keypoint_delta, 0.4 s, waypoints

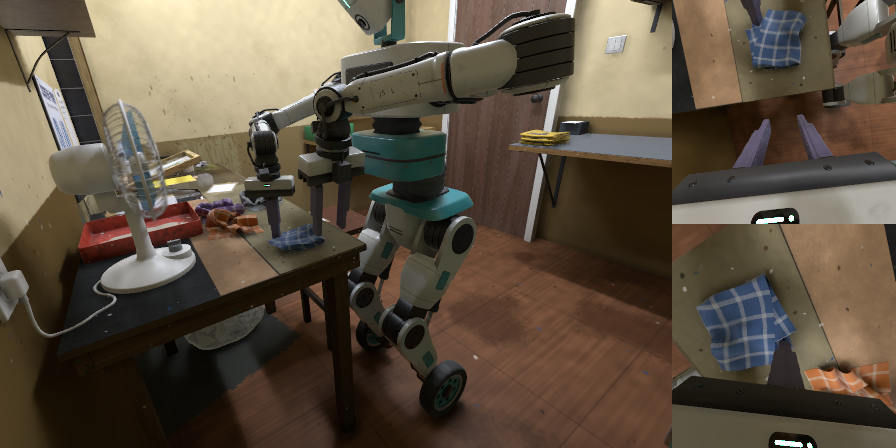R -197 368 851, -1 100 0, -100 -1 4, 0. L -31 270 651, -11 98 17, 85 0 53, 50. Base. Camera 1134, -2 38 93, 100 6 0

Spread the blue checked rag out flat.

R530504513504500505504500497 L500500500 B500500500
